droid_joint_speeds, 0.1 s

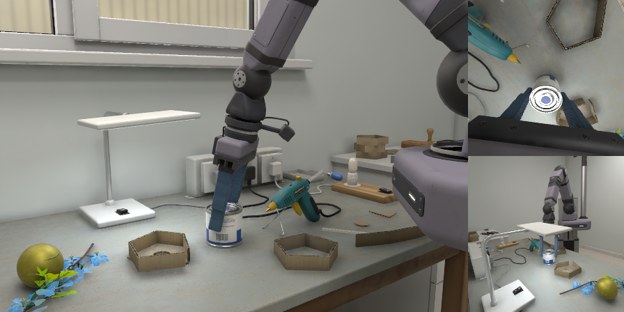R joints 25 30 119 11 20 -27, 451 -161 50, 22 -3 -98, 13 99 0, 73. Torso joints 760. Camera 287 627 310, 17 -97 -17, -98 -18 -1

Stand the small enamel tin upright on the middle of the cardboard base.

[-0.05, -0.24, 0.01, -0.17, 0.21, 0.31, 0.50, 0.000]
